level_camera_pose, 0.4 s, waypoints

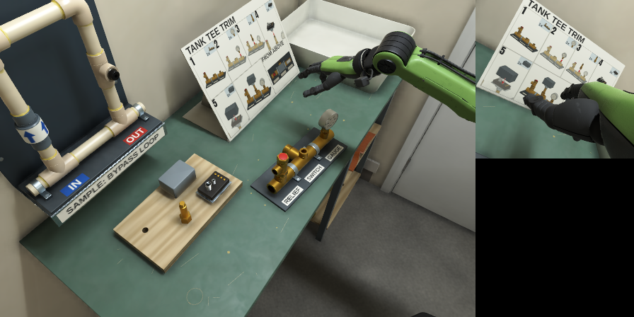R 222 594 712, -8 99 10, -63 -12 76, 46, tips 72 69 100, 26 129 111, 5 131 120, -17 79 120. Base. Camera 773, -1 77 64, 100 1 0
R555648428492599510437488576046t500500500i500500500m500500500r500500500 B500500500

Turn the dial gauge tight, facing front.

R555648428492599510437488576021t488527479i495491506m499499500r499557486
